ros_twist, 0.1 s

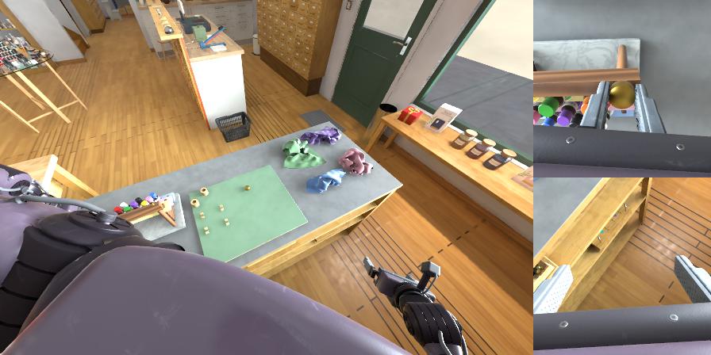R 369 -259 233, 64 0 -77, 1 -100 0, 110. L 78 712 245, 0 0 -100, -68 74 0, 26. Base. Camera 119 34 835, 56 25 -79, 41 -91 0

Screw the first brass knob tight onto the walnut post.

right_twist: {linear: {x: 0.000, y: 0.000, z: 0.000}, angular: {x: 0.00, y: 0.00, z: 0.00}}
right_gripper: {position: 0.110}
left_twist: {linear: {x: 0.000, y: 0.000, z: 0.000}, angular: {x: 0.03, y: -0.01, z: -2.09}}
left_gripper: {position: 0.000}
cmd_vel: {linear: {x: 0.000, y: 0.000}, angular: {z: 0.00}}
